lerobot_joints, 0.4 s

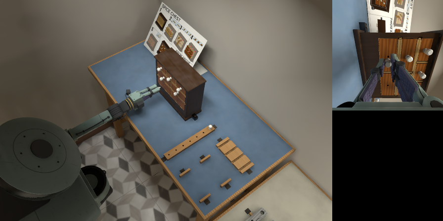R joints -108 73 93 110 -44 -4 60, 757 359 97, 100 0 0, 0 0 100, 15. Torso joints 597. Base. Camera 217 -504 1339, 34 47 -82, 81 -58 0
{"j1.pos": -108.4, "j2.pos": 73.2, "j3.pos": 93.1, "j4.pos": 110.3, "j5.pos": -43.5, "j6.pos": -3.5, "j7.pos": 60.4, "grip.pos": 13, "t1.pos": 597.0, "forward.pos": 0.0, "left.pos": 0.0, "turn_left.pos": 0.0}

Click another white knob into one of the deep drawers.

{"j1.pos": -106.9, "j2.pos": 72.6, "j3.pos": 92.3, "j4.pos": 109.4, "j5.pos": -43.1, "j6.pos": -4.4, "j7.pos": 60.4, "grip.pos": 0, "t1.pos": 597.0, "forward.pos": 0.1, "left.pos": -0.1, "turn_left.pos": 0.0}
